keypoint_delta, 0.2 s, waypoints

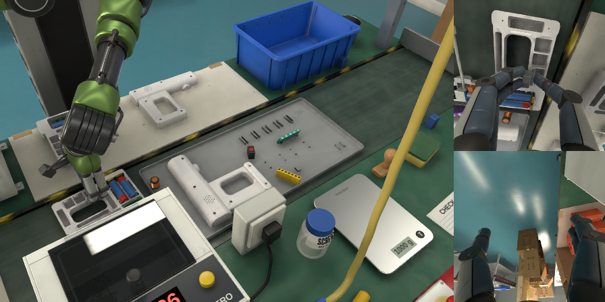R -794 475 694, -27 95 -14, 45 0 -89, 126, tips 0 -75 146, 12 74 147, -12 74 147. L -272 679 516, -3 100 -5, -65 2 76, 12, tips 0 14 145, 12 -15 146, -12 -15 147. Base. Camera 1469, 3 72 69, 100 -4 0

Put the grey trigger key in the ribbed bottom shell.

R500500500499499500499499500 L500497501508500489492499507t500491496i500508497m500509497 B500500500
